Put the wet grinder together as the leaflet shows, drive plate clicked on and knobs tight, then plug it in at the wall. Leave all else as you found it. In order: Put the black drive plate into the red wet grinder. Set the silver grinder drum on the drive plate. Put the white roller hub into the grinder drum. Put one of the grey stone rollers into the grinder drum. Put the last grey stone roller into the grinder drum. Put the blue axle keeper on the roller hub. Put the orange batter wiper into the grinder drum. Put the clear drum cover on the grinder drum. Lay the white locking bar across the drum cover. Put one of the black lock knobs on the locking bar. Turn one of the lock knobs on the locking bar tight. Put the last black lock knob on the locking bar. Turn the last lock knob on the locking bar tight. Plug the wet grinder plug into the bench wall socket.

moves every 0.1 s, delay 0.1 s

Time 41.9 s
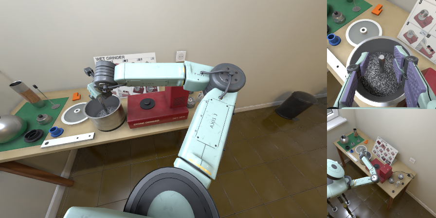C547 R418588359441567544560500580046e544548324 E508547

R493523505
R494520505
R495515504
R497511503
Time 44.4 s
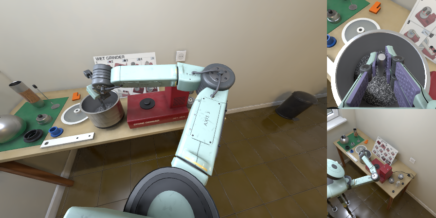C547 R415588361443569545562500579014e540548326 E508547

R503446500502508502500e492494501
R505450501502509502500e491497503
R514453504501510502500e497496500
R524459504501511501500e503501499
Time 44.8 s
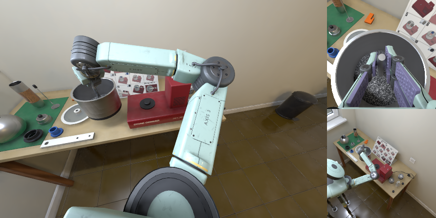C547 R416568361449569552571500571014e536544326 E508547

R535468508502511501500e513501494
R541475509502511501500
R543483509501511501500
R544487509501510501500
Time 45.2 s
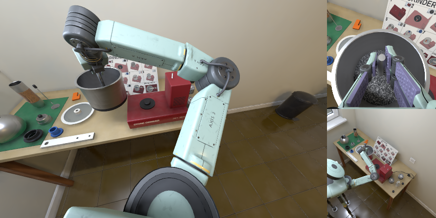C547 R429555364457568559581500558014e541543324 E508547

R542492508501508501500
R540494508501508500500
R542496508500509500500
R543497508501509500500
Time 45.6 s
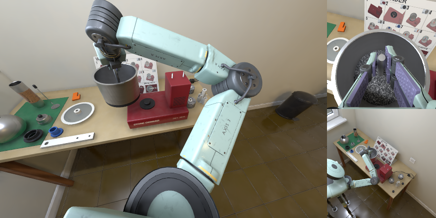C547 R449554369467568565589500546014e555544315 E508547

R545499508501509501500
R544503508500509500500
R538511506500510500500e519513487
R530519504500511500500e515512490
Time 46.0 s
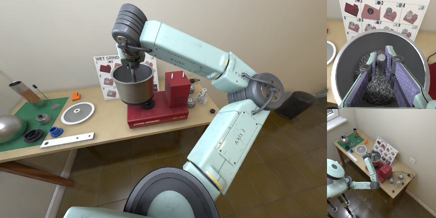C547 R466556373475568569594500535014e563547309 E508547

R517525501500509500500
R506523498499506500500
R499512497
hold
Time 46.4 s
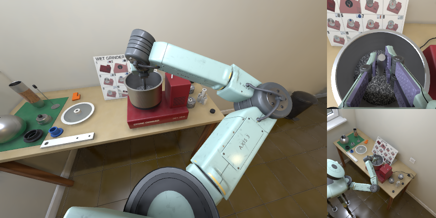C547 R475568375485568572598500521014e567552307 E508547

R500494497501500500500
hold
hold
hold
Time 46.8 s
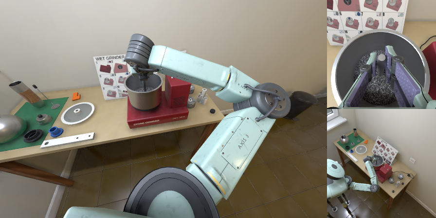C547 R474569375485568572598500521014e567552307 E508547

hold
R500493497
hold
hold
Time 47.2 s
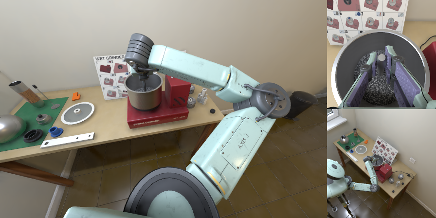C547 R474568374485568572598500521014e567552307 E508547

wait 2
R501496498500500500500
R502499498500500499500
R502500498
R501500498
